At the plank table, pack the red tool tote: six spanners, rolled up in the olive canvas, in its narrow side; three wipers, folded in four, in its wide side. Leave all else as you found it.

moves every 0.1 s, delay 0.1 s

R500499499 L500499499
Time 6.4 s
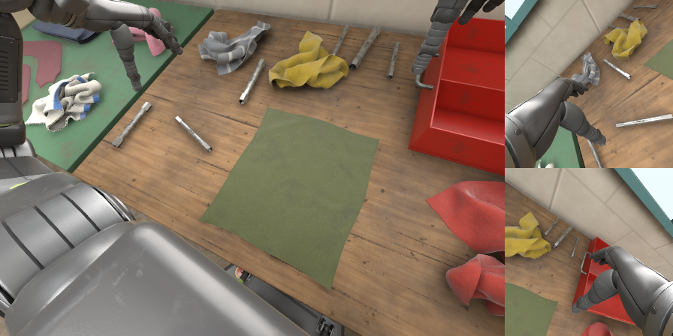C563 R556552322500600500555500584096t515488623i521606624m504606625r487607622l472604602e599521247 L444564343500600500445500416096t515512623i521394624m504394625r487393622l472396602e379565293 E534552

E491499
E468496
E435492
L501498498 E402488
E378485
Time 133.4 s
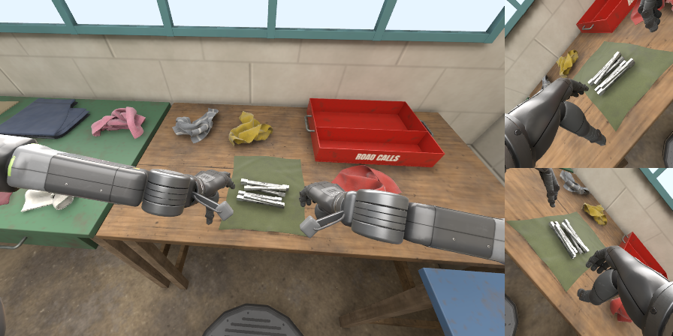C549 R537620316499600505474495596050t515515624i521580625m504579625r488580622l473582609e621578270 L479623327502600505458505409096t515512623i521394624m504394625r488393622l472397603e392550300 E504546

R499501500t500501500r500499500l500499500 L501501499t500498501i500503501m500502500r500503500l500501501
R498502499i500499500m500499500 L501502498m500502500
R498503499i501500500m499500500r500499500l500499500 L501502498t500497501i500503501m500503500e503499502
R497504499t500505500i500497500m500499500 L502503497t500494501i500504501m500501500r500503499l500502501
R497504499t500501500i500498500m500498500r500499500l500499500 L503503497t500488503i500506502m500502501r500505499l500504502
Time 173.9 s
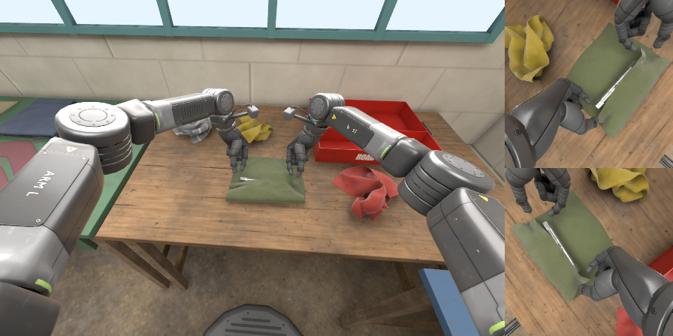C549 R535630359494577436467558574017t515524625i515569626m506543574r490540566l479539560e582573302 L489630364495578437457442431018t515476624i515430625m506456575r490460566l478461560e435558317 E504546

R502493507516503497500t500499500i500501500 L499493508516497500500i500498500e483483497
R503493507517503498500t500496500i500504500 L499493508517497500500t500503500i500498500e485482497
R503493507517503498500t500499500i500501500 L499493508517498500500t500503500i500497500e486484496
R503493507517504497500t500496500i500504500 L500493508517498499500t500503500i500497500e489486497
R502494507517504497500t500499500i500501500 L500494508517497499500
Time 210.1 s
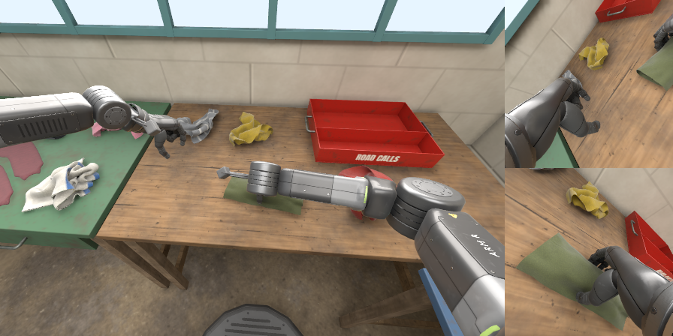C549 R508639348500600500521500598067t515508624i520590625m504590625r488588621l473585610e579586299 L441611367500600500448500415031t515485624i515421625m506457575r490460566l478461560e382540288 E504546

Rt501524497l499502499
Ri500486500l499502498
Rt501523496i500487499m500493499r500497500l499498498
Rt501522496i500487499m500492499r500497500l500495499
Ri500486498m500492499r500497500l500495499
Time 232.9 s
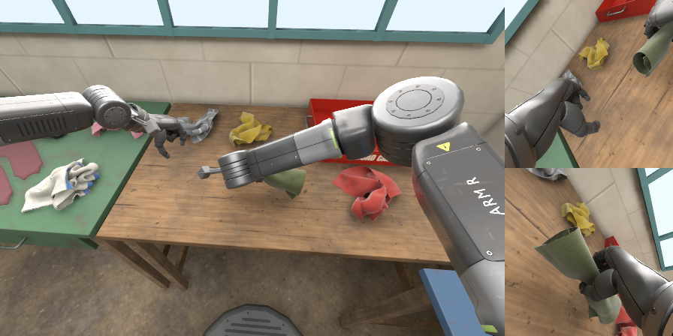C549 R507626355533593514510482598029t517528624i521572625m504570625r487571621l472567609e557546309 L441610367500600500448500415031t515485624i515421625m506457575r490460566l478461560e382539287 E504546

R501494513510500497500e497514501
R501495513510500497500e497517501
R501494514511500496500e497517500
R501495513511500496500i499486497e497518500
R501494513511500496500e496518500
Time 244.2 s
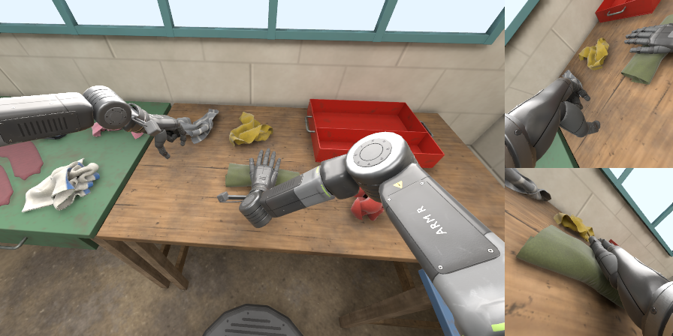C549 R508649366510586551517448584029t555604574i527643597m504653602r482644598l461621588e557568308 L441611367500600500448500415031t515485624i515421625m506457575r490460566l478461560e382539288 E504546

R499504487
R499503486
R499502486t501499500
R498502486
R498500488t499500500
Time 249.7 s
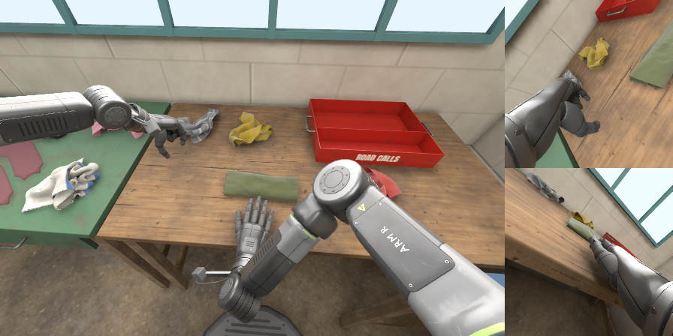C549 R499654318510586550517448584029t555604574i526643597m504653602r482645597l460623585e544580304 L442611367500600500448500415031t515485624i515421625m506457575r490460566l478461560e382539288 E504546

R501495500499500501500
R501490502498500501500e508496503
R502485506497500501500e515494504
R503481510496500501500e519491505
R504482517496500501500e520488505
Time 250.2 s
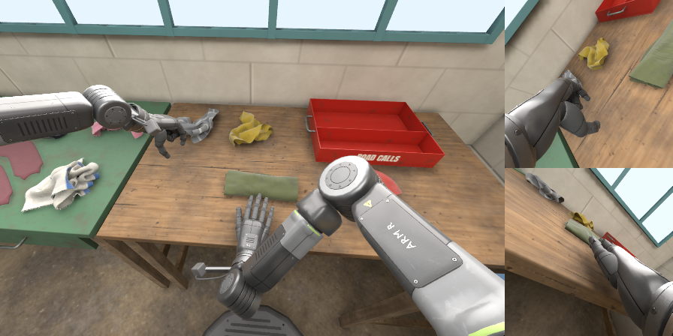C549 R499650319510587548517451585029t555604574i526643597m504653601r482645597l460623585e548578305 L442610367500600500448500415031t515485624i515421625m506457575r490460566l478461560e383539288 E504546

R506489524e519489504
R507495531e516489504
R507499536500500500500
R508500538
R508500537
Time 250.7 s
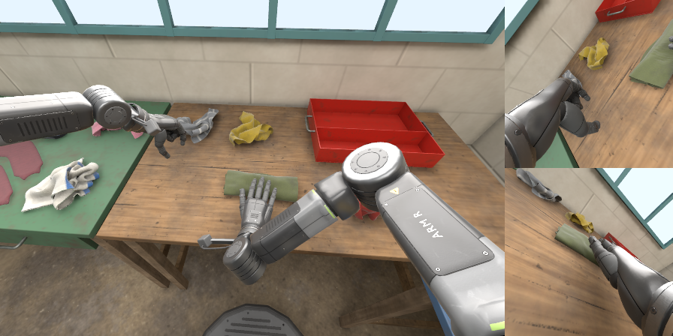C549 R502646333509589545517454587029t555604574i526643597m504653601r482645597l460623585e557572307 L441610367500600500448500415031t515485624i515421625m506457575r490460566l478461560e382539288 E504546

R508501532
R506503525
R505505517
R503508510
R502509505e496503499
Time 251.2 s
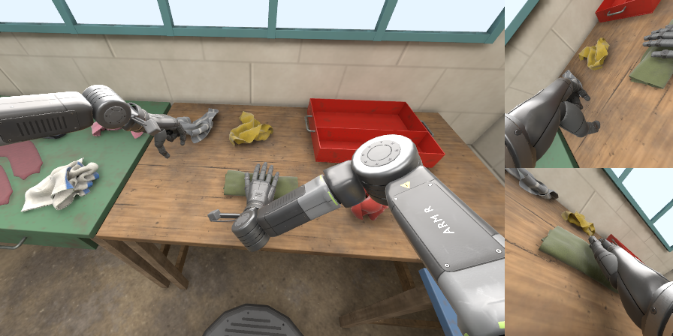C549 R505648348509589545517455587029t555604574i526643597m504653601r482645597l460623585e560569308 L441610367500600500448500415031t515485624i515421625m506457575r490460566l478461560e382539288 E504546

R501508502e494502499
R500506498e495501500
R500506494e495503500
R499505489t501499502
R499503486t501498503
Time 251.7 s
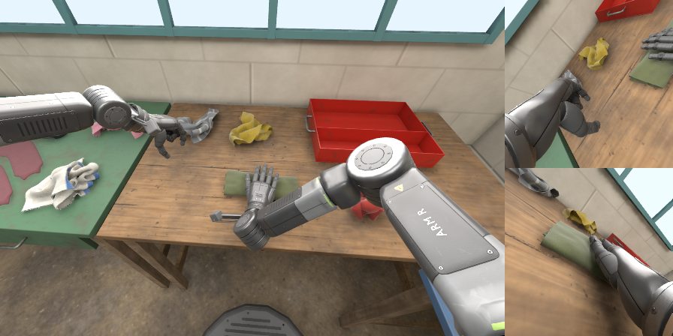C549 R505651350509589546518454587028t555605572i526643597m504653601r482645597l460624584e558571308 L441610367500600500448500415031t515485624i515421625m506457575r490460566l478461560e382539288 E504546

R498502484l500499500
R498501483l500497503
R497501483
R498501483t500501500i501499501l500497504
R498501483
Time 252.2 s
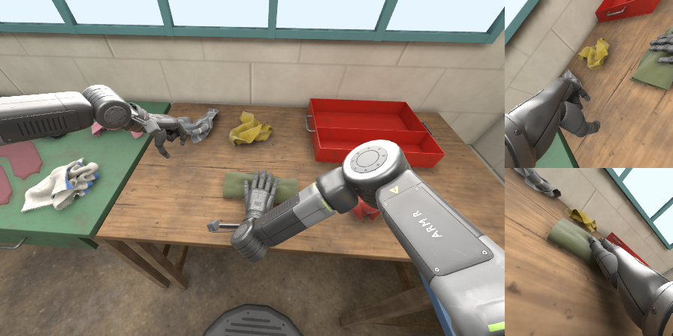C549 R504652343509589545517454587030t556603575i526644596m504653601r482645597l460624584e556572307 L442610367500600500448500415031t515485624i515421625m506457575r490460566l478461560e382539288 E504546

R498501483
R497501483t501500500
R497500483t501500500l501498502
R498500484l501497503
R498500485t501500500
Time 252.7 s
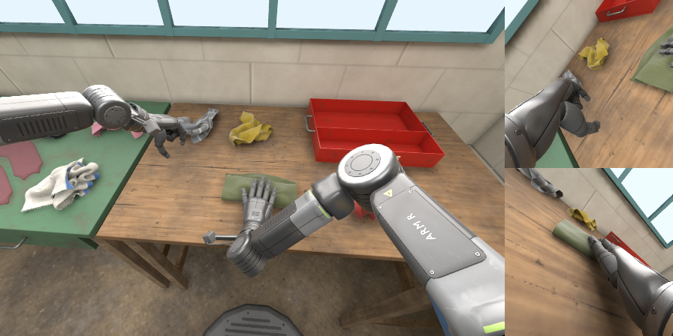C549 R502652335510589545517454587030t557604574i527643597m504653601r482645597l460624584e554574307 L441610367500600500448500415031t515485624i515421625m506457575r490460566l478461560e382539288 E504546

R499500488t499500500l500497504
R499501491i499500500
Rt499500500
Rt501500500l500496504
Rt498501500
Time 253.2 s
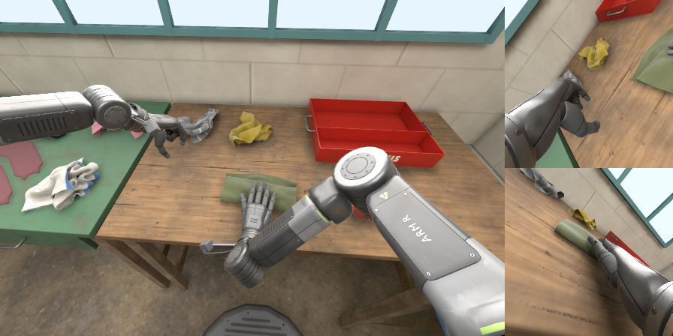C549 R502652331510589545517454587031t557603574i527644596m504653601r482645597l460624584e553575307 L442610367500600500448500415031t515485624i515421625m506457575r490460566l478461560e382539288 E504546

Rt499501500i500499502l500496504
hold
R500499498l500496505
R501496498t501500500
R501491499i500498503e506498501
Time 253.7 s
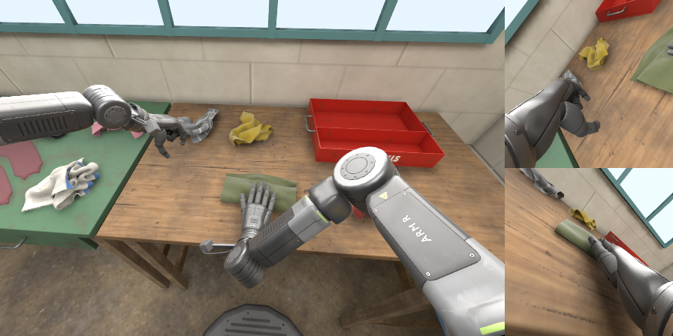C549 R501652331510589545517454587030t556604574i527645596m504653601r482645597l460623585e553575307 L442610367500600500448500415031t515485624i515421625m506457575r490460566l478461560e382539288 E504546

R501486501499500501500i500499501l500497503e510497501
R502481503497500501500t501500500i500500499l500499500e513491502
R503476506494501502500t499500500i500501498l500502497
R503475509490501502500i500501499l500503496
R505474513487500503500t497501500l500503497
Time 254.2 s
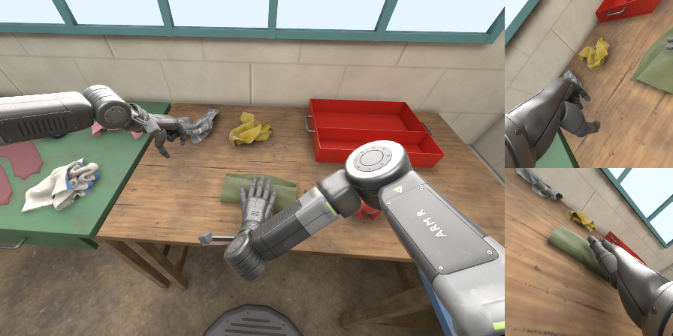C549 R502645332508591541518458589030t558603574i526643597m504653601r482645597l460620588e558571308 L442610367500600500448500415031t515485624i515421625m506457575r490460566l478461560e382539288 E504546

R505473515485500503500t500501500e527476502
R506473515484501503500t499500500e528482499
R505475514484501503500t501500500
R505475514485501504500
R504479512487500503500
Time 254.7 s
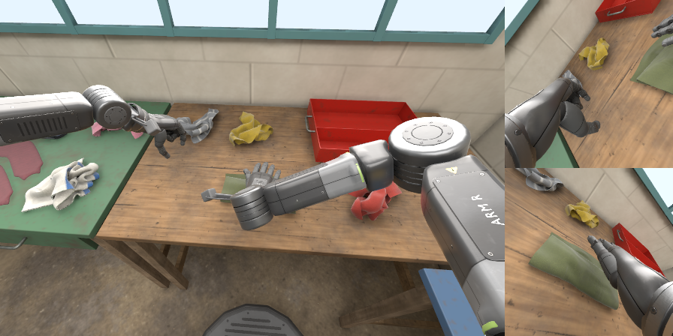C549 R504632339504599515521484597030t557603574i526644597m504653601r482645597l460623585e571559308 L441610367500600500448500415031t515485624i515421625m506457575r490460566l478461560e382539288 E504546

R504484508491500502500
R502490504495500502500t501500500
R501496501498500501500t500499500
hold
R501499499t498501500
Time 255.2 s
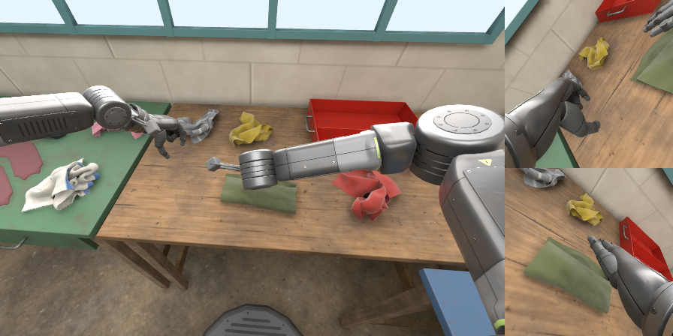C549 R505625342500600500521500598030t558603574i526644597m504653601r482645597l460623585e575554307 L441611367500600500448500415031t515485624i515421625m506457575r490460566l478461560e382539288 E504546

hold
Rt498501500
Rt510493504i499495505m500498503r500499501
Rt522469519i497486514m500487512r501494506l501499502
Rt515440537i496472522m500473518r503485513l503495506
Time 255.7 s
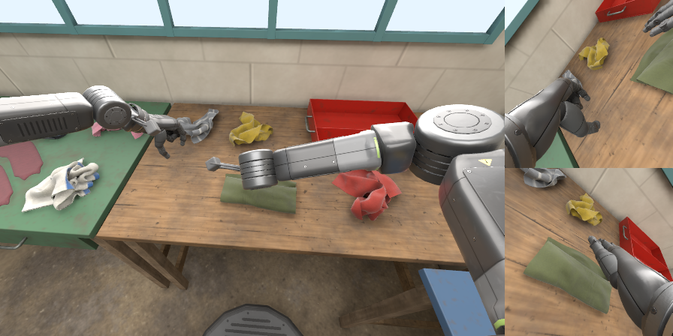C549 R505625342500600500521500598030t558603575i526642598m504653602r482645598l460623585e575554307 L441611367500600500448500415031t515485624i515421625m506457575r490460566l478461560e382539288 E504546

Rt482417544i496471520m500468517r504477517l507489512
Rt444414531i498480511m500468511r504476515l509488512
Rt449443514i499488506m500479506r502483509l508487511
Rt465470499r501485506l505492506
Rt487488497l502495504
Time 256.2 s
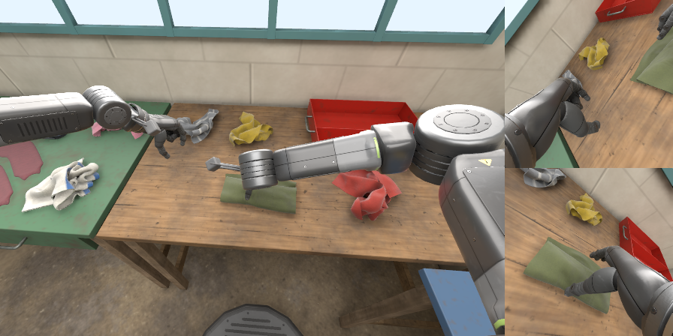C549 R505625342500600500521500598095t530499626i522608624m504610625r487616618l470610599e575554307 L441611367500600500448500415031t515485624i515421625m506457575r490460566l478461560e382539288 E504546

Rt493495498
R500501500
R500503502
R499506504
R498508505
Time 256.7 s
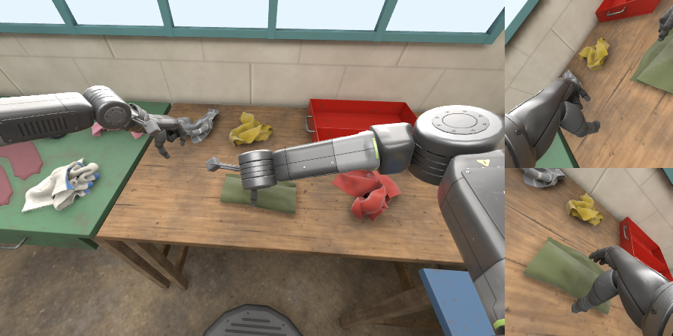C549 R505626343500600500521500598096t516488623i521606624m504606626r487607621l472604602e575555307 L441611367500600500448500415031t515485624i515421625m506457575r490460566l478461560e382539288 E504546

R499510504
R500512502
R501515500
R501516499
R500515499
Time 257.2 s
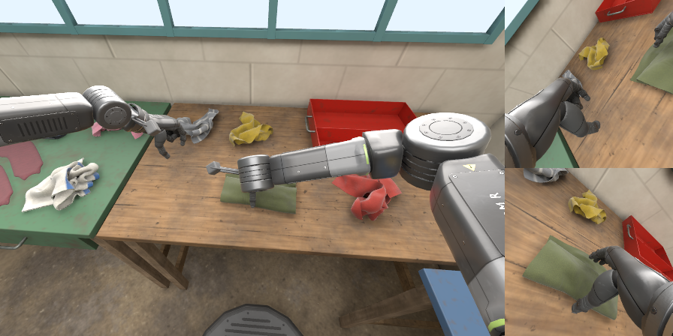C549 R504633345500600500521500598096t515488623i521606624m504606626r487607621l472604602e573558308 L441611367500600500448500415031t515485624i515421625m506457575r490460566l478461560e382539288 E504546

R500513499t500501501i500499501m500498500r500499500l500499500
R501511499t500500501i499500500m500499499l500500501
R501507499
R501503499i500501500m500501500
hold
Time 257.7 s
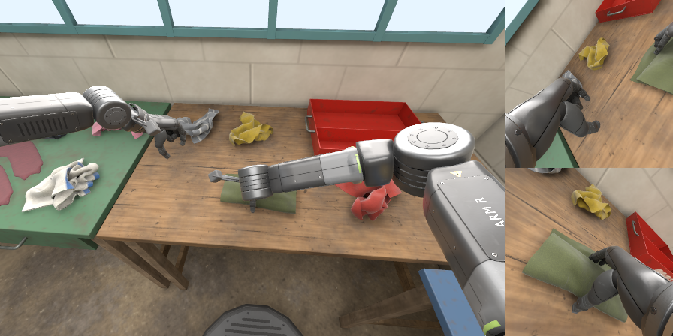C549 R504639345500600500521500598096t515489623i521604625m504605625r487606621l472604602e572563307 L441611367500600500448500415031t515485624i515421625m506457575r490460566l478461560e382539288 E504546

hold
Rt500502501i500498501m500497500r500498500l500499500
hold
R501500498t499505501i500496501r500497500l500499501
Rt500506501i500499500r500495500l499499500
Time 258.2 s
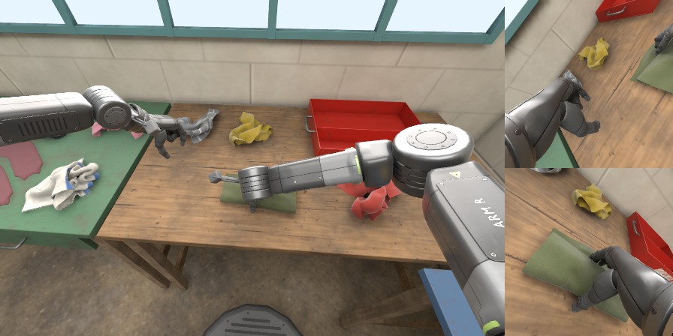C549 R504640345500600500521500598096t515490624i521603625m504603625r488604622l473599605e572563307 L441611367500600500448500415031t515485624i515421625m506457575r490460566l478461560e382539288 E504546

Rt500512503i500497501m500498501
Rt500501500i500501499m500499500r500499500l500501500
R500499499t500506501i500499500m500498500r500498500l500500501
R501499500t500496499i500502500r500499500
R501499501t500501499i500499499m500495500r500496500
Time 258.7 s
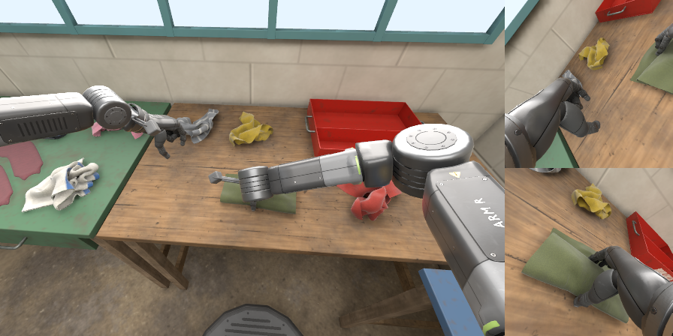C549 R504640345500600501521499598087t515499626i521599626m504601625r488599621l472600605e572563307 L441611367500600500448500415031t515485624i515421625m506457575r490460566l478461560e382539288 E504546

R502500502t500500499l500498501
R501499503t500502499i500496499m500495500r500495500l500497501
R502499503t500503500i500495500m500495500
R502498503t500505500i500494500m500495500r500495500l500497501
R502498503t500507500i500494500m500495500l500498501
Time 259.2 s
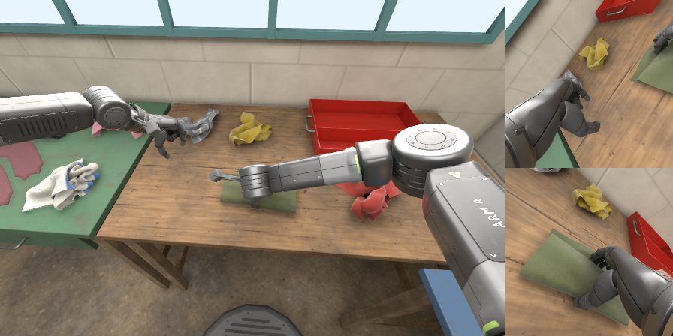C549 R504640346500600500521500598084t515497624i521596625m504595625r488594621l472594607e572563307 L441611367500600500448500415031t515485624i515421625m506457575r490460566l478461560e382539288 E504546

R501499503t500502500i500494500m500495500r500495500l500496502
R501499503i500494500m500495500r500496500
R501499503i500493501m500495500r500495500l500495501
R502499503m500495500r500496500
R502499503i500494500m500495500r500495500l500496500
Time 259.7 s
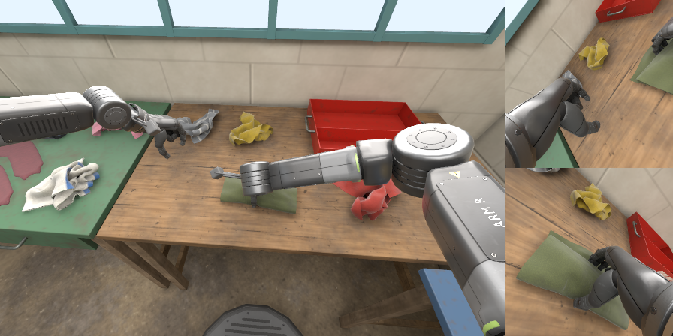C549 R505640348500600500521500598078t515496624i521588625m504588625r488587621l472588609e572563308 L441611367500600500448500415031t515485624i515421625m506457575r490460566l478461560e382539288 E504546

R502499503i500496500m500495500r500496500l500497500
R502499503i500496500m500495500r500495500l500496500
R502499502i500495500m500495500r500495500l500497500
R502499502m500495500r500495500l500496500
R501499503i500495500m500495500r500495500l500496500
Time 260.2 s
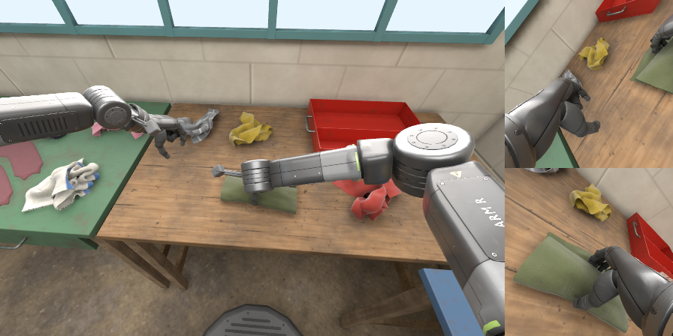C549 R505640350500600500521500598072t516496624i521583626m504582626r488581622l472582609e572563307 L441611367500600500448500415031t515485624i515421625m506457575r490460566l478461560e382539288 E504546

R501499503i500495500m500495500r500495500l500496500
R501499503i500495500m500494500r500495500l500496500
R502499502i500495500m500494500r500495500l500496500
R502499502i500494500m500494500r500495500l500496500
Ri500494500
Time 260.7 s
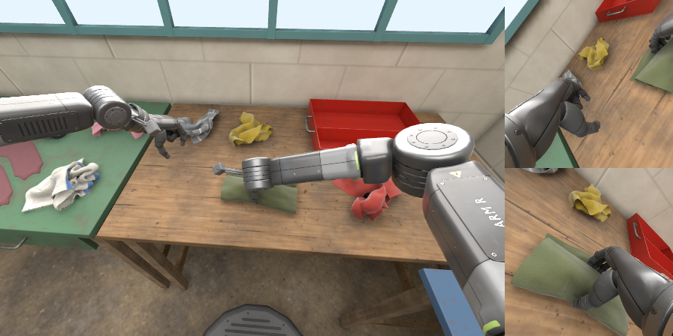C549 R505640351500600500521500598066t516495624i521577626m504576626r488575622l472575609e572563308 L441611367500600500448500415031t515485624i515421625m506457575r490460566l478461560e382539288 E504546

Rt499508501i500497499m500498499r500495500l500496500
Rt500518501i500493498m500496498r500495500l500496500
Rt500527501i500489498m500494498
Rt501528500i500489498m500494498
R501499500t501524498i500489498m500494499r500497500l500498500
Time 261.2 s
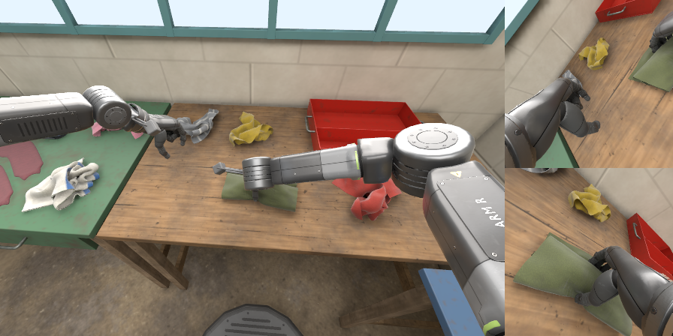C549 R505640352500600500521500598046t515508625i521569625m505569624r488568622l472570609e572563308 L441611367500600500448500415031t515485624i515421625m506457575r490460566l478461560e382539288 E504546

Rt501521497i500489498m500493499r500495500l500496500
Rt501522497i499487498m500491499r500494500l501494500
Rt501524496i499485497m500490498r500492499l501493500
Rt501525496i499485497m500490498l500494500
Rt500526496m500490498r500493499
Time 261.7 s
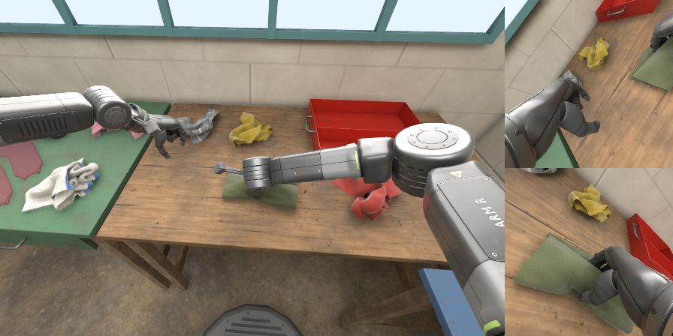C549 R506640352500600500521500598043t516509625i520567625m504566625r487564623l473563609e572562307 L441611367500600500448500415031t515485624i515421625m506457575r490460566l478461560e382539288 E504546

Rt500527496i500485496r501495498l500498500
Rt500528496m500490497r501495498l500498500
Ri500485496r501494498
Rt500529496r500496498
Ri500485496m501490497
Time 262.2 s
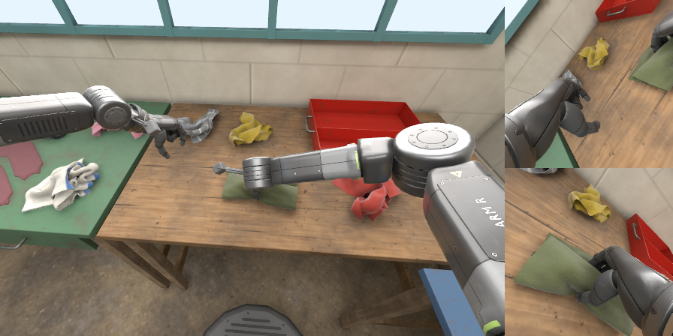C549 R506640352500600501521499598042t517508625i520566626m504564626r487563622l472559610e572562307 L441611367500600500448500415031t515485624i515421625m506457575r490460566l478461560e382539288 E504546

Rl501499500
Ri500484496
Rt500530495m500489496r501497499l500498500
hold
Ri499484495
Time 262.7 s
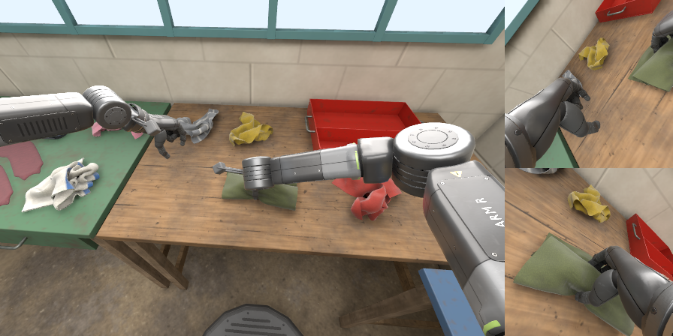C549 R506640352500600501521499598042t517508625i521565626m504564626r488563621l472558610e572562307 L441611367500600500448500415031t515485624i515421625m506457575r490460566l478461560e382539288 E504546

hold
Rt500531495m501488496l501498499
hold
Ri500483495
hold
hold
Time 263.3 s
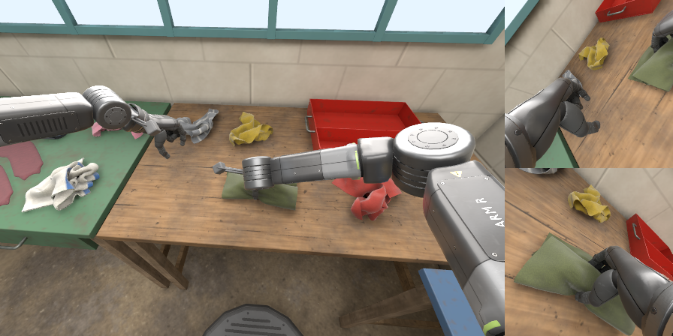C549 R506640352500600501521499598042t517508625i521565626m504564626r488563621l472557609e572562307 L441611367500600500448500415031t515485624i515421625m506457575r490460566l478461560e382539288 E504546

Rl500499500
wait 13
R500500499498500500500
R500499499496500501500
R500498499493500502500
R501496500491500502500
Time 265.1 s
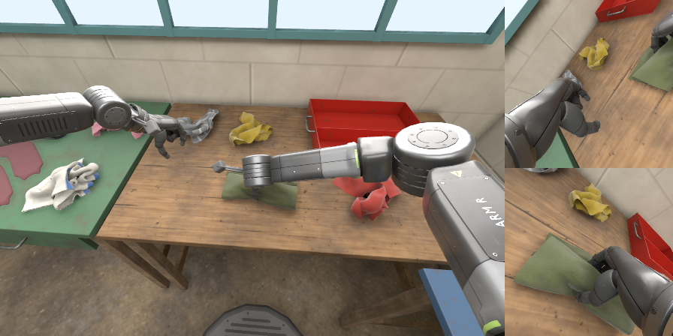C549 R505639352500600498521502598042t517507625i522565626m504564626r488562621l472557609e572562307 L441611367500600500448500415031t515485624i515421625m506457575r490460566l478461560e382539288 E504546

R501495501489500502500
R501493501489500502500t500532495i499483495
R501493500489500502500l500499500
R501493500489500503500
R501493500488500503500m500488496l500499500
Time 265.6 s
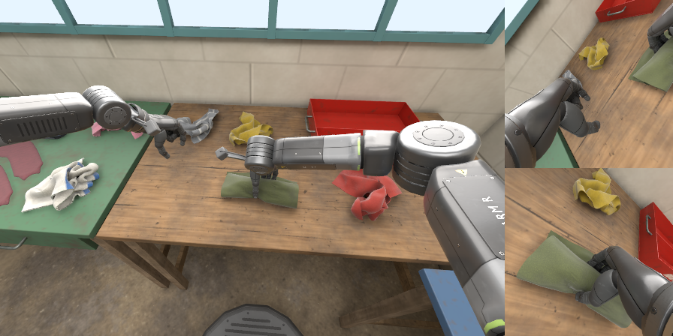C549 R505638351496598479521521596041t516508625i522564626m504563626r488562621l472556609e572561307 L441611367500600500448500415031t515485624i515421625m506457575r490460566l478461560e382539287 E504546

R502496500488500502500t502524496m500491498l500497500
R501498500488500502500t501515498i499491498r499500500l500495500
R500497499488500502500t500511498i499493499m501494499r499501500
R500497498489500502500t499509499i499495500m501494499l501495499
R500496498489500502500t499509499r500501501l501495499
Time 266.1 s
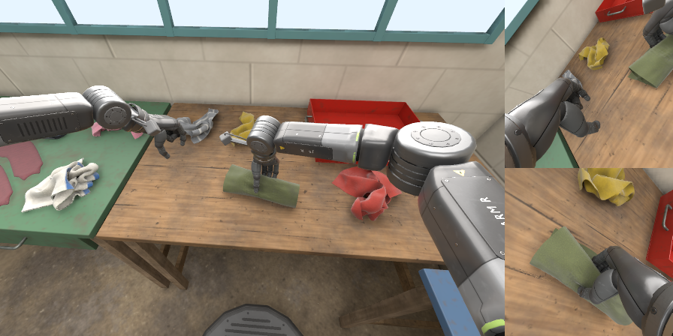C549 R505636351492591459519542589022t517518625i521555625m504556626r487560621l472554610e571562307 L441611367500600500448500415031t515485624i515421625m506457575r490460566l478461560e382539287 E504546

R501496498489501503500t499508499i500495499r500501501
R501496498488500503500m500494498
R501497498489500502500
R500497498489500502500t499505500
R501497497490500502500i500495499
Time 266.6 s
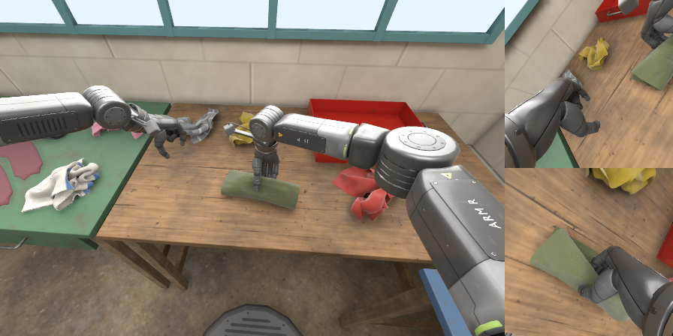C549 R505635350488580441517560578020t516520625i521556626m504554626r487562622l472549609e566565308 L441611367500600500448500415031t515485624i515421625m506457575r490460566l478461560e382539287 E504546

R500498495492500502500m500496499
R500498493495500501500t500503500i500496500m500496500
R500499490497500500500t500503499i500496499m500496500
R499500489498500500500i500495499
R499501488t500504499m500497499
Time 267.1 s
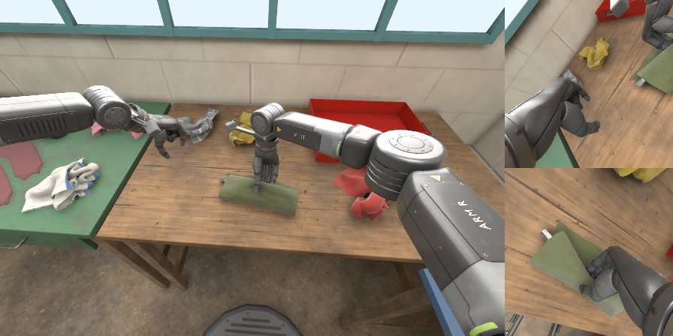C549 R504634347486571431516570570012t515524625i521552626m504549626r487562622l473549609e564566308 L441611367500600500448500415031t515485624i515421625m506457575r490460566l478461560e382539287 E504546

R499500489499500500500i499497499
R499500490499500500500
R500500492
R500500494499500501500i500499500
hold
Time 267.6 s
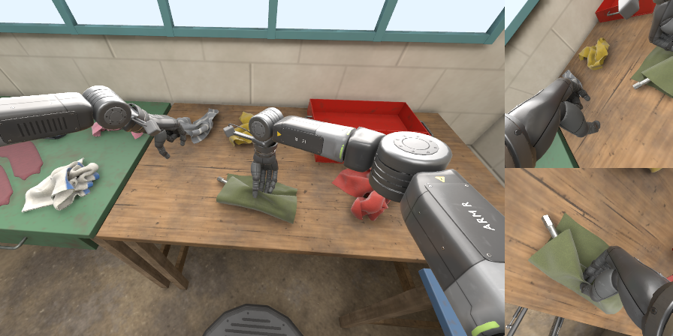C549 R504634342486570430516571568005t515527624i521548625m504547625r487562622l473549609e566567308 L441611367500600500448500415031t515485624i515421625m506457575r490460566l478461560e382539288 E504546

hold
hold
Rt500501500
hold
hold
